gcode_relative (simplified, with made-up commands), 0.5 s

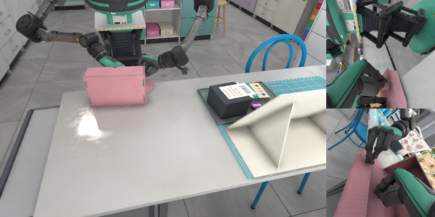R 513 -35 768, 28 -2 -96, 44 89 11, 0, tips 13 43 122, 23 45 124, 5 50 125, -10 44 54, -22 43 49. L 469 52 776, 13 -75 -65, 97 23 -7, 0, tips 16 -47 122, 24 -50 126, 6 -46 124, -10 -43 56, -22 -42 51. Base. Camera 1271 -10 1284, -74 16 -65, 20 98 2

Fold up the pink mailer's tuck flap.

T1 M100 (thumb) -0.5 -1.3 0.3
T1 M100 (index) 0.4 1.2 0.2
T1 M100 (ring) 0.0 -2.7 6.2
T1 M100 (little) 1.2 -3.1 6.0
T2 G91 G1 X-14.3 Y68.3 Z3.8 A-5.7 B-2.6 C11.9 S0.0
T2 M100 (thumb) -2.2 10.6 3.0
T2 M100 (index) 2.5 -4.8 2.2
T2 M100 (middle) -0.6 -4.7 2.8
T2 M100 (ring) 0.2 1.8 5.0
T2 M100 (little) 0.7 2.1 3.4
